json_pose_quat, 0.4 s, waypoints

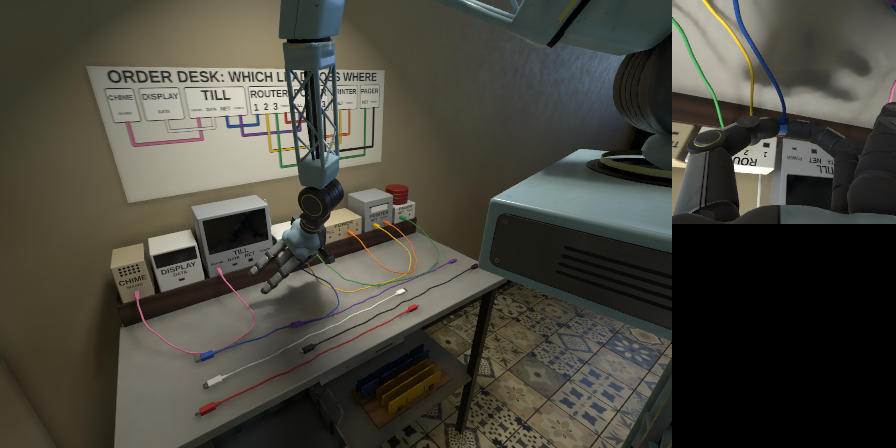R 721 94 900, 49 -2 -87, 0 100 -3, 8, tips 0 -17 158, 30 124 158, 0 14 159, -30 126 156. Base. Camera 67 530 1366, 68 -62 -40, -68 -73 -2
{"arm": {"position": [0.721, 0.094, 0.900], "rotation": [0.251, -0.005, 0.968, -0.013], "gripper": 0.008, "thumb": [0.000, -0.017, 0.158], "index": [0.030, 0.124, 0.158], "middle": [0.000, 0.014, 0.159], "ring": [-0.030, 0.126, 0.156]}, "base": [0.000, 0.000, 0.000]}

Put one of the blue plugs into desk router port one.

{"arm": {"position": [0.753, 0.078, 0.892], "rotation": [0.246, 0.068, 0.966, -0.041], "gripper": 0.000, "thumb": [0.000, -0.001, 0.147], "index": [0.030, 0.125, 0.157], "middle": [0.000, -0.012, 0.141]}}
